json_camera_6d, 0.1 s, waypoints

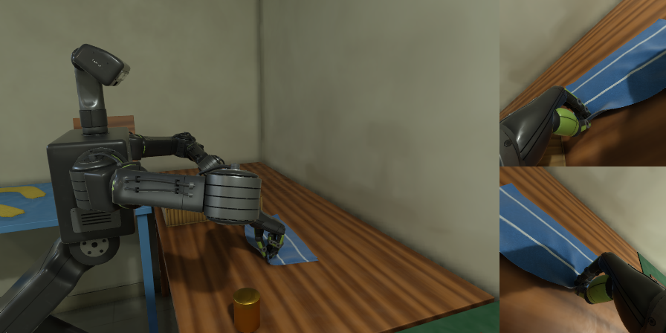R 54 241 960, 2 97 24, 95 -9 29, 0, tips 15 36 125, 24 47 125, 6 48 126, -10 43 56, -22 42 51. L -22 183 1193, 3 97 23, -95 9 -28, 0, tips 15 -36 126, 24 -51 125, 7 -50 127, -10 -43 56, -22 -42 51. Base. Camera 488, -2 -97 -24
{"right": {"position": [0.054, 0.241, 0.960], "rotation": [-0.299, -0.225, 0.927, 0.954, -0.091, 0.286], "gripper": 0.000, "thumb": [0.015, 0.036, 0.125], "index": [0.024, 0.047, 0.125], "middle": [0.006, 0.048, 0.126], "ring": [-0.010, 0.043, 0.056], "little": [-0.022, 0.042, 0.051]}, "left": {"position": [-0.022, 0.183, 1.193], "rotation": [0.298, 0.209, -0.931, -0.954, 0.091, -0.285], "gripper": 0.000, "thumb": [0.015, -0.036, 0.126], "index": [0.024, -0.051, 0.125], "middle": [0.007, -0.050, 0.127], "ring": [-0.010, -0.043, 0.056], "little": [-0.022, -0.042, 0.051]}, "base": [0.000, 0.000, 0.000]}

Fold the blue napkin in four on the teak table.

{"right": {"position": [0.055, 0.241, 0.961], "rotation": [-0.300, -0.226, 0.927, 0.954, -0.097, 0.285], "gripper": 0.000, "thumb": [0.016, 0.051, 0.121], "index": [0.022, 0.042, 0.123], "middle": [0.005, 0.041, 0.122], "ring": [-0.010, 0.043, 0.056], "little": [-0.021, 0.041, 0.051]}, "left": {"position": [-0.022, 0.184, 1.193], "rotation": [0.299, 0.209, -0.931, -0.954, 0.087, -0.287], "gripper": 0.000, "thumb": [0.017, -0.053, 0.120], "index": [0.022, -0.045, 0.123], "middle": [0.006, -0.041, 0.122], "ring": [-0.011, -0.043, 0.056], "little": [-0.022, -0.042, 0.051]}, "base": [0.000, 0.000, 0.000]}
